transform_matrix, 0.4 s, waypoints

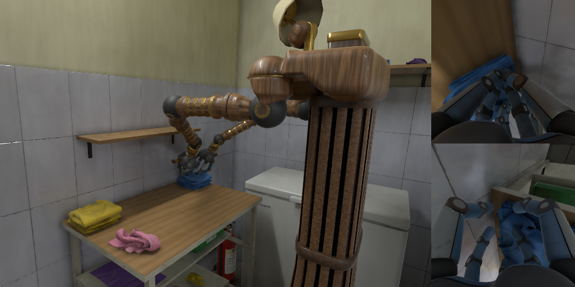R 857 -318 81, 53 19 -82, -66 71 -26, 60, tips 0 -40 179, 40 0 179, 0 40 179, -40 0 179. L 833 -139 100, 54 -19 -82, 76 53 37, 0, tips 0 7 182, 11 -2 184, -5 -13 182, -12 -1 184. Base. Camera -273 1060 592, 57 -81 -17, -81 -58 3
right matrix: -0.532 -0.657 0.534 0.857 -0.683 0.706 0.190 -0.318 -0.502 -0.264 -0.824 0.081; gripper: 0.060; thumb: 0.000 -0.040 0.179; index: 0.040 0.000 0.179; middle: 0.000 0.040 0.179; ring: -0.040 0.000 0.179
left matrix: -0.359 0.764 0.535 0.833 0.829 0.525 -0.194 -0.139 -0.429 0.374 -0.822 0.100; gripper: 0.000; thumb: 0.000 0.007 0.182; index: 0.011 -0.002 0.184; middle: -0.005 -0.013 0.182; ring: -0.012 -0.001 0.184
base: 0.000 0.000 0.000

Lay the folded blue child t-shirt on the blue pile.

right matrix: -0.525 -0.662 0.535 0.857 -0.688 0.700 0.192 -0.318 -0.501 -0.267 -0.823 0.071; middle: 0.000 0.039 0.179
left matrix: -0.359 0.764 0.536 0.833 0.829 0.525 -0.193 -0.140 -0.429 0.374 -0.822 0.100; thumb: 0.000 -0.007 0.174; index: -0.012 0.000 0.173; middle: 0.000 0.008 0.170; ring: 0.010 0.000 0.172
